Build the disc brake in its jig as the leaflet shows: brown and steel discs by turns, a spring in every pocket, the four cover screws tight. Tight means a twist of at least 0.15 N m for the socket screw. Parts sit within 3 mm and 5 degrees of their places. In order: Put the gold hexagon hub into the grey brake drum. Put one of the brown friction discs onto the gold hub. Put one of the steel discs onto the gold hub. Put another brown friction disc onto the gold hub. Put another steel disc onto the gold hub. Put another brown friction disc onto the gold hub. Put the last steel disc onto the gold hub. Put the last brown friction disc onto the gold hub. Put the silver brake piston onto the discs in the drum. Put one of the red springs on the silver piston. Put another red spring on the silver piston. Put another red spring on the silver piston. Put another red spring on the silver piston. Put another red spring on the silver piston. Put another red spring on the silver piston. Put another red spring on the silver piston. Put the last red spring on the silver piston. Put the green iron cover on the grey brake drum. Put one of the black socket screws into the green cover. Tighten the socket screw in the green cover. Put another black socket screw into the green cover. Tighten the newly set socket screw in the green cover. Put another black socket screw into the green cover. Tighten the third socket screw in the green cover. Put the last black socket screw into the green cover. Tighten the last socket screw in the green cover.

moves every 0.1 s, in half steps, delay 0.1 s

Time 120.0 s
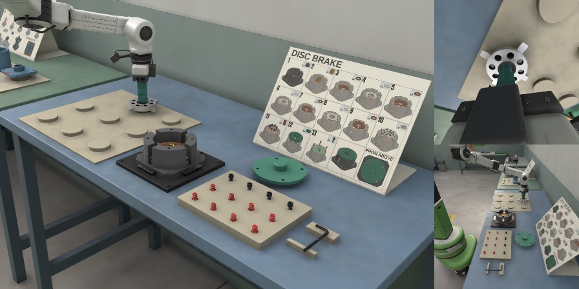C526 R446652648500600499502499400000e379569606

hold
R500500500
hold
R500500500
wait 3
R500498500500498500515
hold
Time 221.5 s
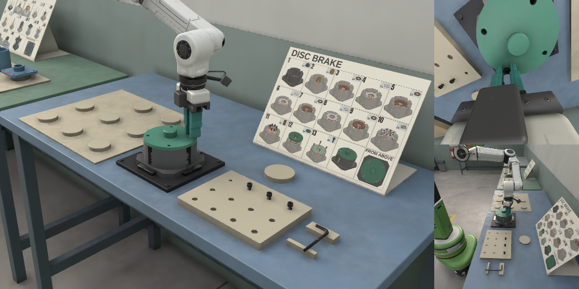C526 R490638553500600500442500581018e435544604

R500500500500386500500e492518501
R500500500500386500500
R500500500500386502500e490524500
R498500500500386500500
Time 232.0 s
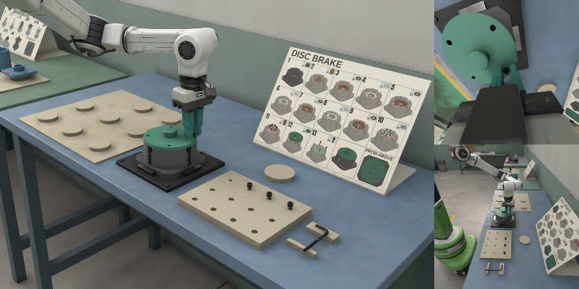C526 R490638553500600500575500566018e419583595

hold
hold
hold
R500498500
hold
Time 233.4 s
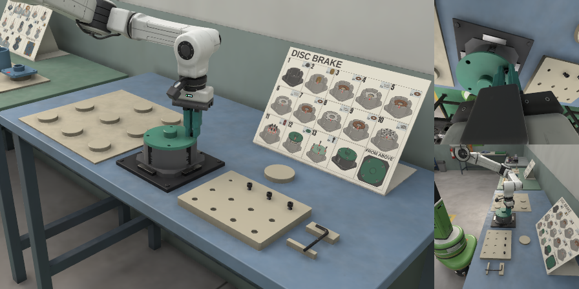C526 R490638553500600500590500457012e423571601

R498498500500614500500
R498498500500614500500e517460509
R498498500500614500500
R498498502500614500500e515462507
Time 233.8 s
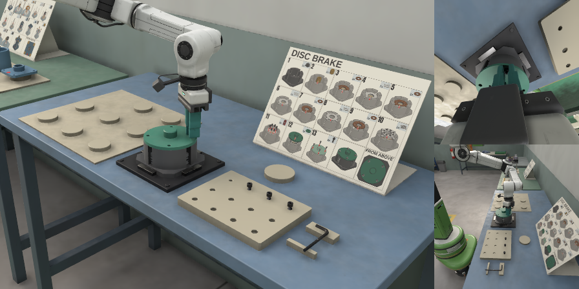C526 R491638553500600500528500404012e427563603

R498498502500614500500
R498498502502614500500
R500498502502614500500e518464503
R500498502502614500500
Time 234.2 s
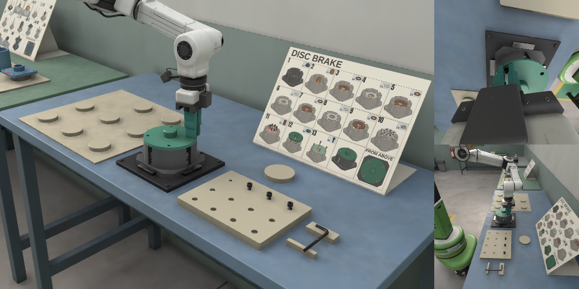C526 R490638553500600499447500415012e429556604

R500498502502614500500
R500498502500614500500e512474500
R500498502500614500500
R500498502500614498500e514470498
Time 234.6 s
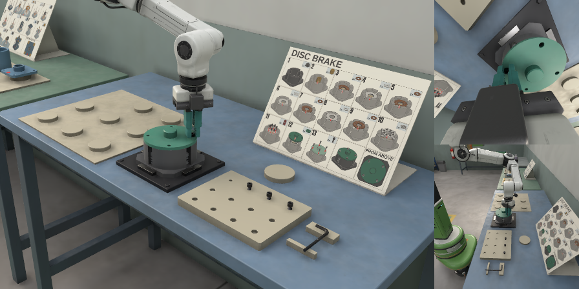C526 R490638553500600499402499482012e433550604

R500498500500614498500
R500498500500616500500
R500498500500610500500e511480498
R500498500500598500500
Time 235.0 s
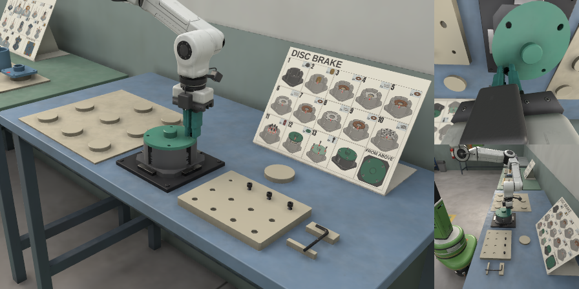C526 R490638553500600500420500561012e435545604

R498498500500582500500
R498498500500566500500e506484499
R500498500500550500500
R500498500500534500500
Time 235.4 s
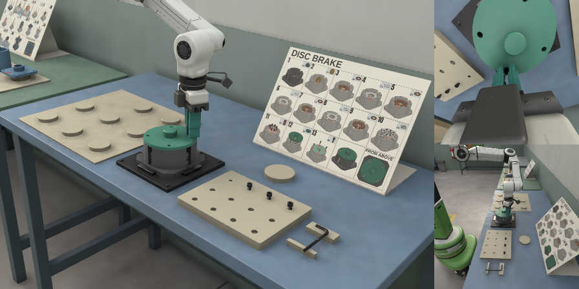C526 R490638553500600500464500593012e437542604

R500498500500520500500
hold
hold
hold
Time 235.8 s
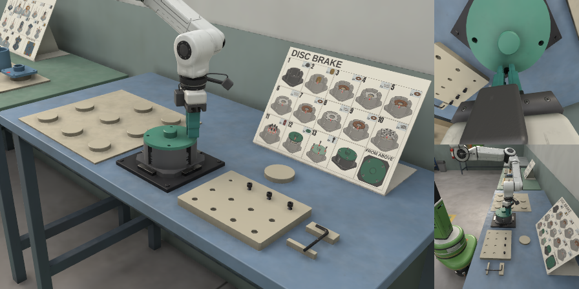C526 R490638553500600500476500597012e437541604

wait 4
R500498500500520500500
R500498500500536500500
R498498500500534500500
R498498500500522500500
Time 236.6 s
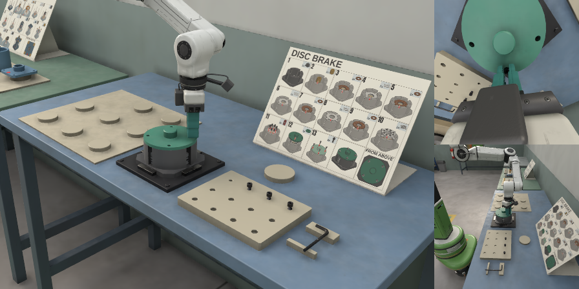C526 R490638553500600500491500600012e438541604

hold
R500498500500504500500
hold
hold
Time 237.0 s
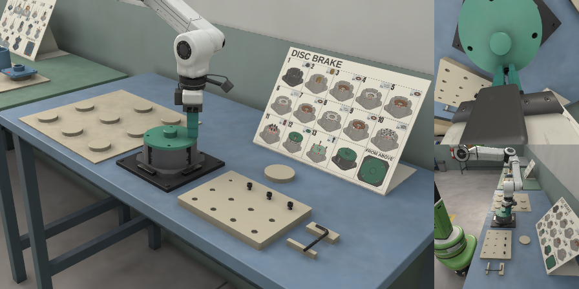C526 R490638553500600499498501600012e437541604

R500498500500500500514
R500498500500500500510
hold
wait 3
R500496500500498500500
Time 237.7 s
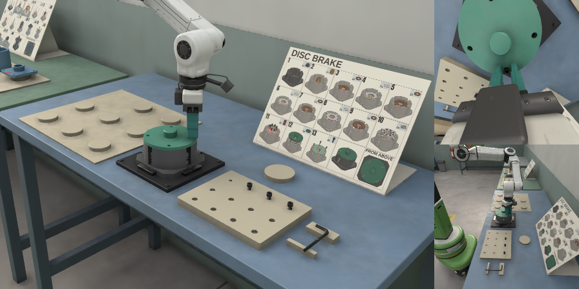C526 R490638553500600499498501600022e437540604

R503482496500488500500
R508468491500472500500e509482495
R516470480500442500500e518484491
R523478472500416500500
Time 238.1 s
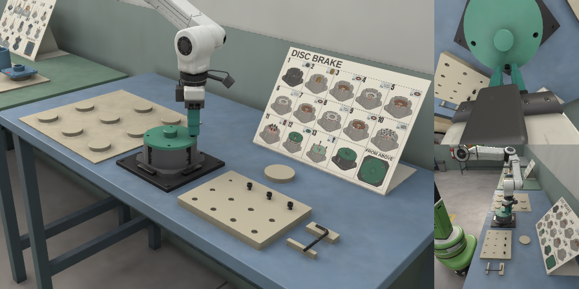C526 R491634552500600500489500599022e438538604

R528486470500402500500
R530490469500400500500e530514479
R530494469500400500500e532510477
R530496469500400500500e530510479
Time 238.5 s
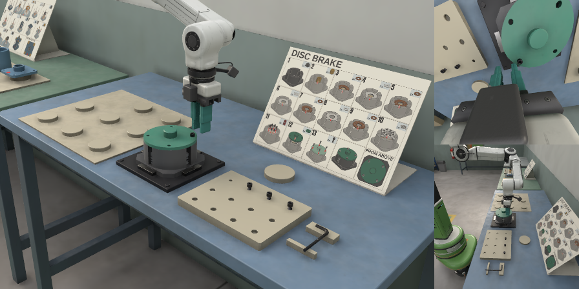C526 R497631546500600500429500571022e443540600

R528498470500400500500
R528498468500400500500
R528496468500400500500e529516475
R528498468500400500500e529510475
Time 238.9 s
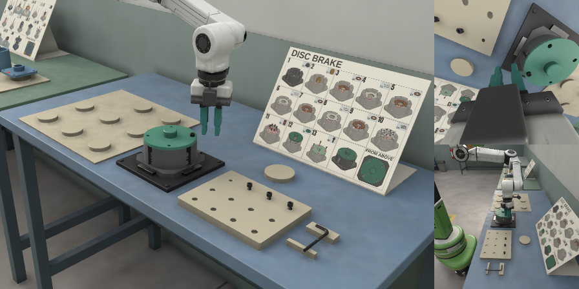C526 R503630540500600500400500505022e449543596

R528498468500400500500e529512473
R530500469500400500500e527516472
R530500469500400500500e528518470
R528502468500400500500e525518472
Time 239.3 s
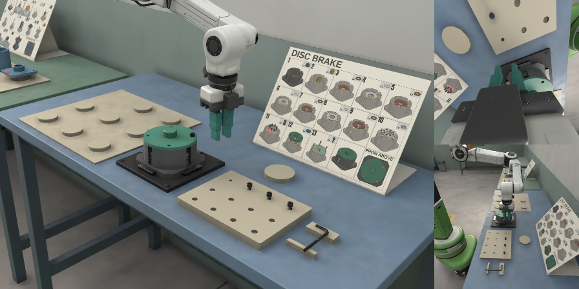C526 R509630533500600500422500437022e455546590

R528504470500400500500e526518470
R530506469500400500500e524518470
R528510468500400500500e524520468
R528514468500400500500e522522467
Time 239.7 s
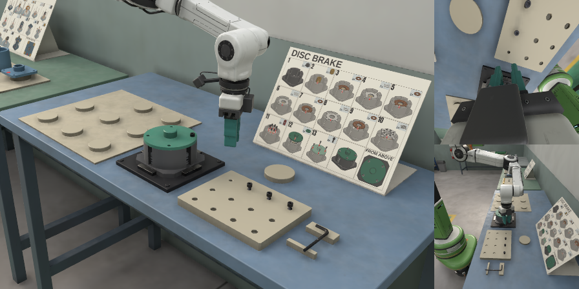C526 R515631527500600500485500401022e460550584

R528518468500400498500e520524467
R528524468500400500500e521526463
R530536471500400500500e519532459
R528548470500406500500e515538458
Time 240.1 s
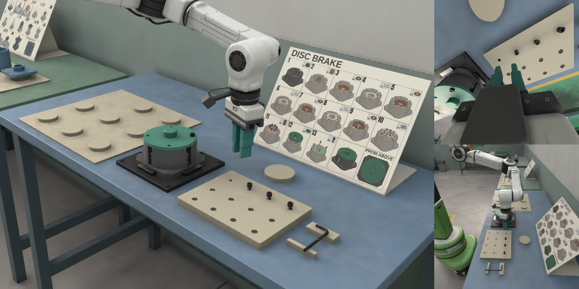C526 R521635520500600500555500416022e465555576

R520562477500428498500e509542463
R513568486500454498500e504542468
R505552495500478500500
R500532498
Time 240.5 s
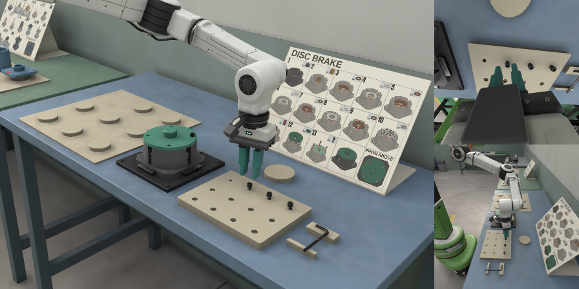C526 R526648515500600500590500457022e468563568

R500516500
R500508500500500498500
R500504500
hold
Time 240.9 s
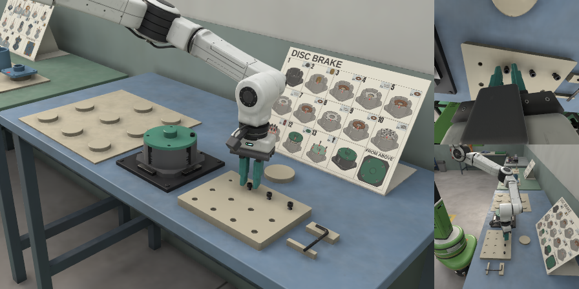C526 R526652515500600500591500459022e467566566

hold
hold
R500500500500500500478
hold
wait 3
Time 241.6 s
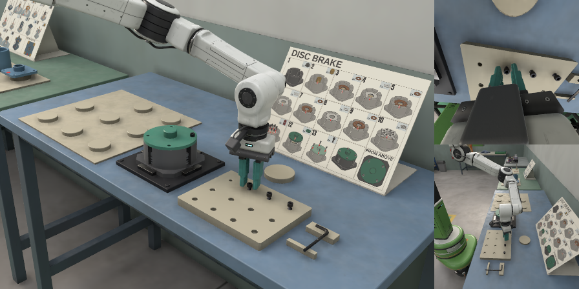C526 R526653515500600500591500459022e467567566

hold
hold
hold
R500488500
R500468500
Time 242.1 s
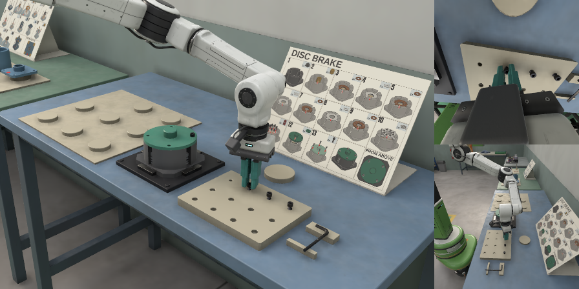C526 R526653515500600500591500459012e467567566

R495442503500498500500
R487420506500494500500e498456532
R473412516500486500500e490450545
R452418528500476502500e473454560
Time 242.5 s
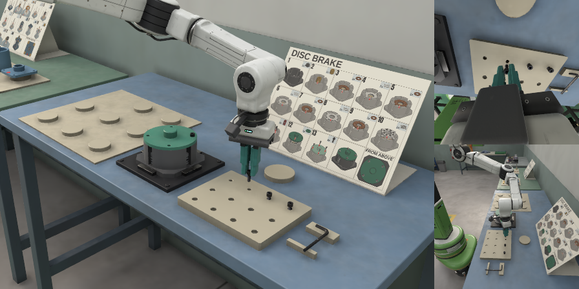C526 R525642516501600500592499461012e467561570

R437434538500470502500
R428452540500466502500
R424470541500462502500
R423482543500462502500e441496559
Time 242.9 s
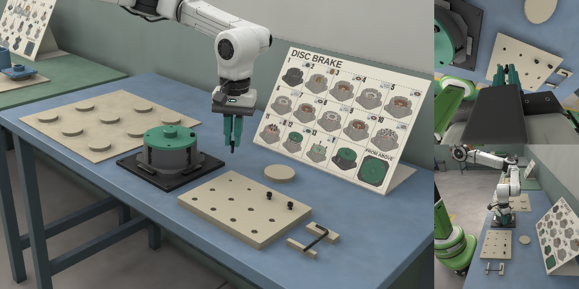C526 R513628523501600500598499481012e459554584

R423490543500462502500e438500554
R425496544500462502500e434502551
R425500544500462502500e431504549
R426500542500462500500e429502544
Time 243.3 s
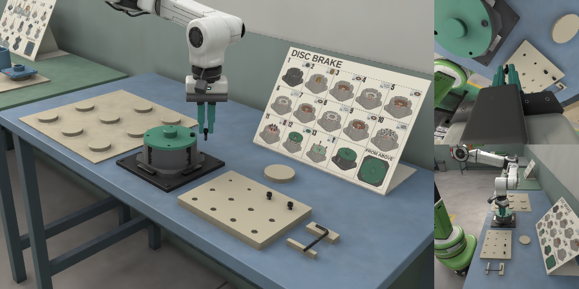C526 R497625532500600500600500509012e446554596

R424500541500462500500
R425498544500462500500
R425500544500464502500
R425500544502464502500e416504530
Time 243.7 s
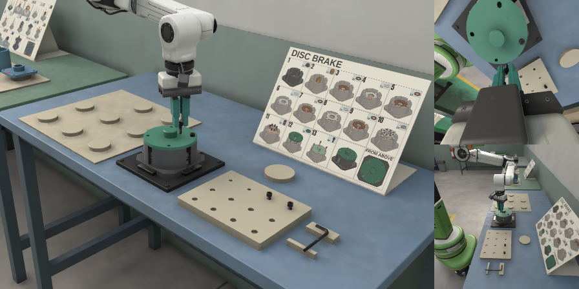C526 R481625541501600499593499536012e429555605

R426506542502464502500e414500528
R428512542500464500500e409502521
R444520533500470500500e419520510
R469526517500484502500e444542496
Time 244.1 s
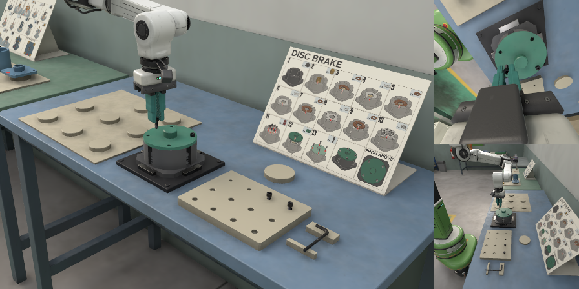C526 R465626550500600500580500559012e410556611

R489526506500494502500e470548489
R497516504e482538489
R500506500e487528492
R500502500e491520492
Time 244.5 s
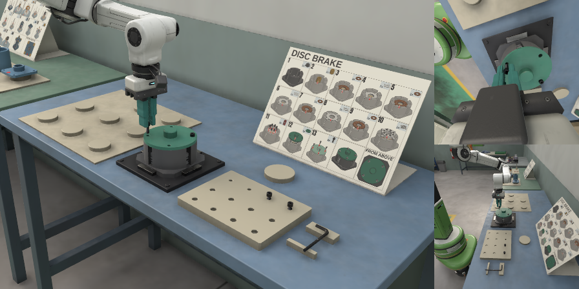C526 R461631553500600499575501566012e401564609

Re493516495
hold
hold
hold
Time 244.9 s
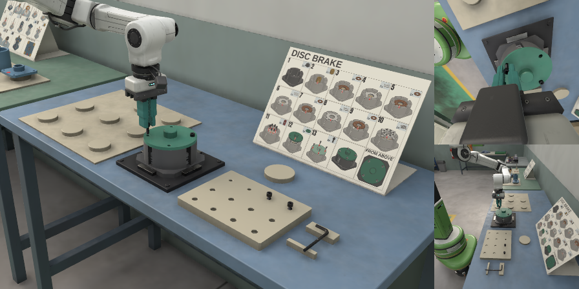C526 R461631553500600500575501566012e400568608

R500506498
R502512498
R502518500e495518491
R500522500e488528488
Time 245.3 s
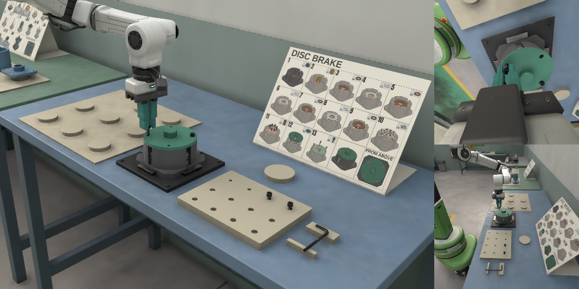C526 R461633553500600500576501566012e400568608

R498520500e486530487
R500514500e488526488
R500508500
hold
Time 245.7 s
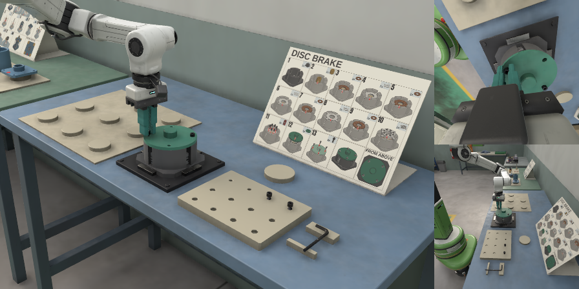C526 R461637553500600500575501566012e397574605

hold
R502502500500546498500
R502502498500594498500e526450523
R502502498500614500500
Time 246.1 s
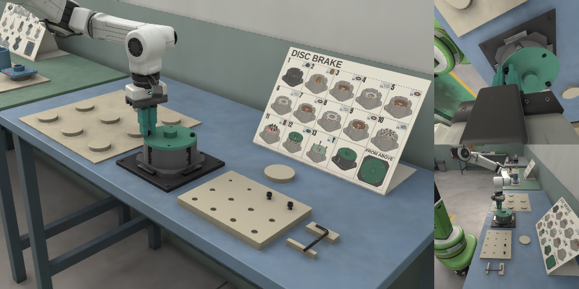C526 R461637553500600500588500548012e398573606

R502502498500614500500e537438521
R502502498500614500500
R500502498500616500500e536440514
R500502498500616500500
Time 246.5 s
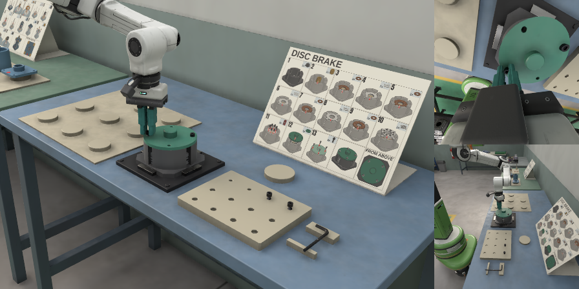C526 R461637553500600500594500467012e405560610

R500502498500616500500e537446507
R500502498500616500500
R500502498500614500500e538448501
R500502498500614500500
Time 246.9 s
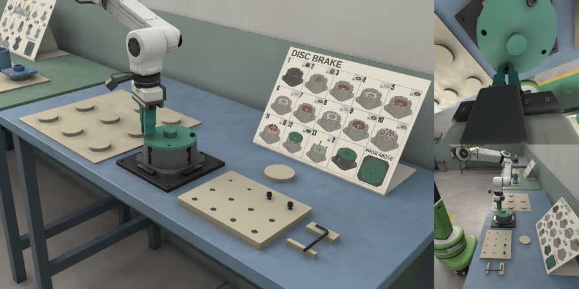C526 R462637553500600500538500408012e412549612

R500502498500616500500e539448497
R500502498500616500500
R498502498500614500500e536452494
R498502498500614500500
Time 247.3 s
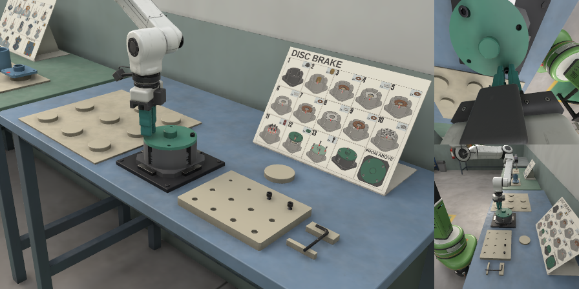C526 R462637553500600500457500410012e420538611

R498502498500614500500
R498502500500614500500e537458484
R498502500500614500500
R498502500500616500500e538460480
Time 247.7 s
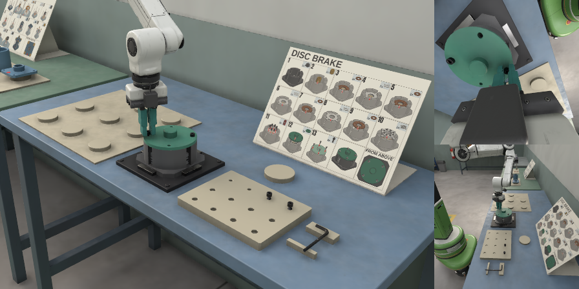C526 R461637552500600500404500472012e427529609

R498502500500616500500
R500502500500614500500
R500502500500614500500e523480486
R500500500500614500500e516488489
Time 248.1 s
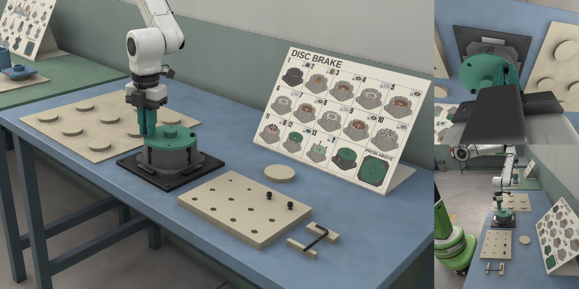C526 R461637552500600500415500553012e434521605

R500500500500614500500e505496497
R500500500500614500500e502498498
R500500500500606500500e495506503
R500500500500568500500e491510507
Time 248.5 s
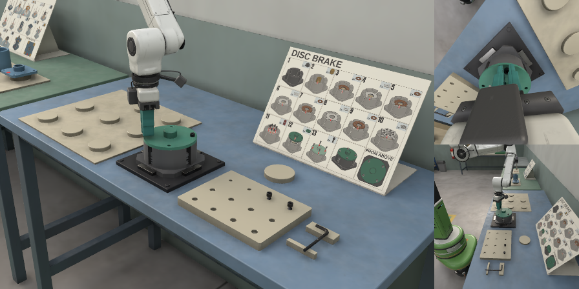C526 R461637553500600500482500598012e436519604

hold
R500500500500504500500
hold
R500500500500500500515
R500500500500500500506
hold
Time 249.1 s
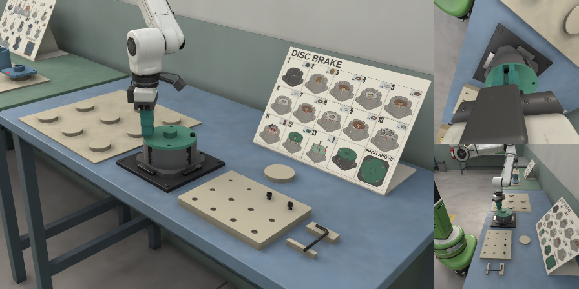C526 R461637553500600500502500600012e435520605

hold
hold
hold
R500500500500492500500e491508507
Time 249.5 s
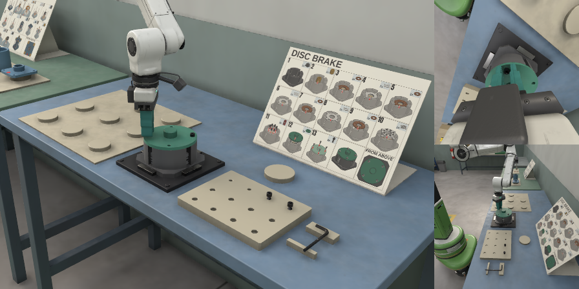C526 R461637553500600500502500600018e435520605

R500500498500454500500e464540522
R500500498500412500500
R502500500500390500500
R502500500502386500500
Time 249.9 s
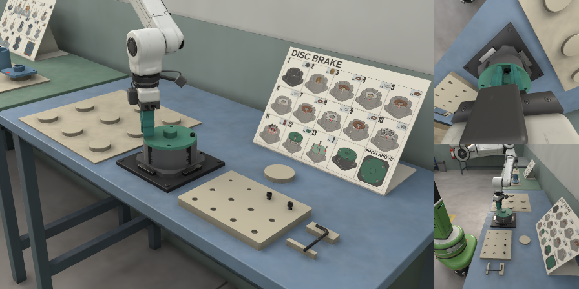C526 R461637553500600499460500592018e429526608

R500500500502386500500
R500498498500386500500
R500498500500386500500e466542508
R500500500500386500500
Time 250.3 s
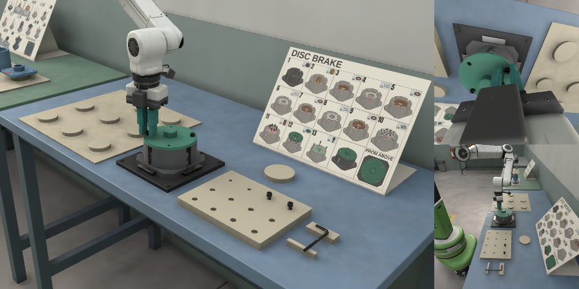C526 R461637553500600499405500531018e421536611

R500500500502386500500
R500500500502386500500
R500500500500386500500e465548500
R498500500500386500500
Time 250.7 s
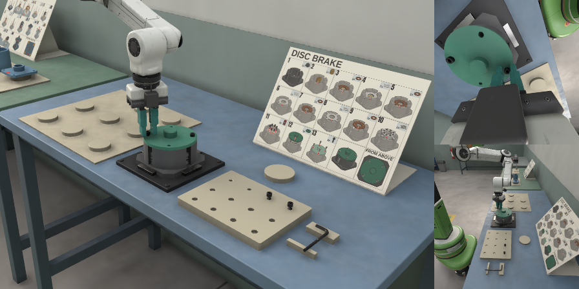C526 R461637553500600500413500450018e414547612

R498500500500386500500
R500500500500386500500e469552491
R500500500502386500500
R500498500502386500500
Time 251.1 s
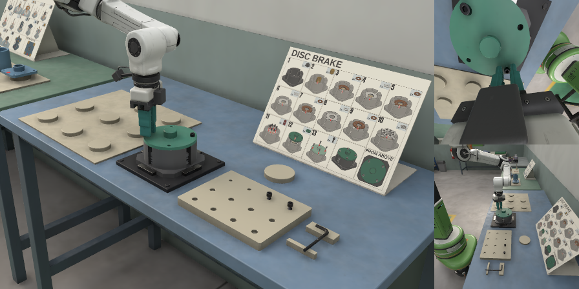C526 R461637553500600499479499402018e406558611

R500498498500386500500
R498500500500386500500e469558478
R498500498500390500500e479542482
R500500500500392500500
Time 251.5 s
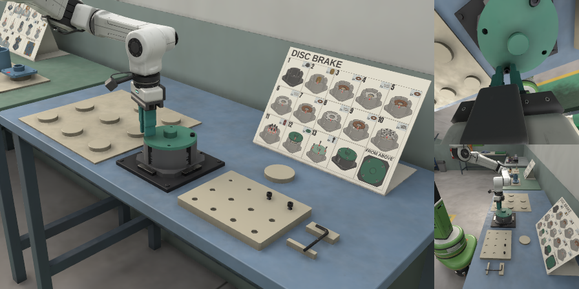C526 R461637553500600500558500419018e399570607

R500500500500390500500e476552474
R500500500500386500500
R500498498502386500500
R500500498502386500500e478564453
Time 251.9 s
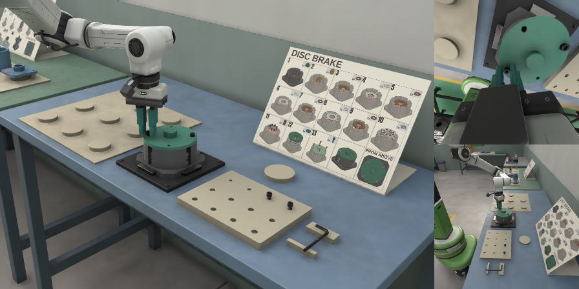C526 R461637553500600499599500487018e394581601

R500500498500386500500
R500500500500392500500e481558448
R500500500500428500500
hold
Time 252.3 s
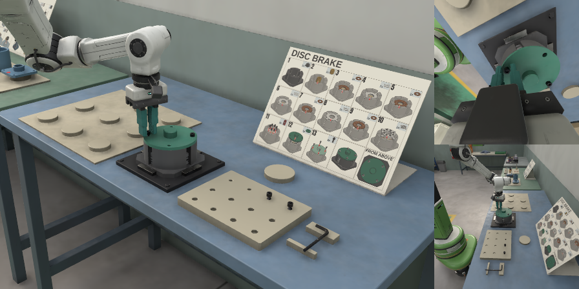C526 R461637553500600499579500561018e389595590

hold
R500498500502500500500
hold
hold
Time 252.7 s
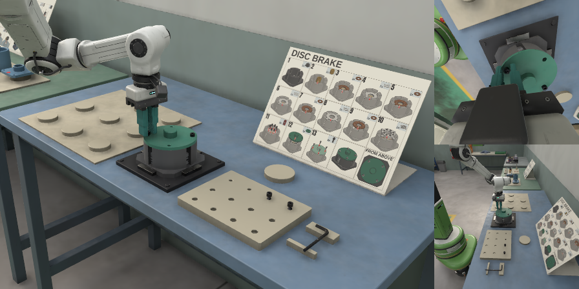C526 R461637553500600500575500566018e389597589

R498500500500500500482
hold
hold
hold
R500500498
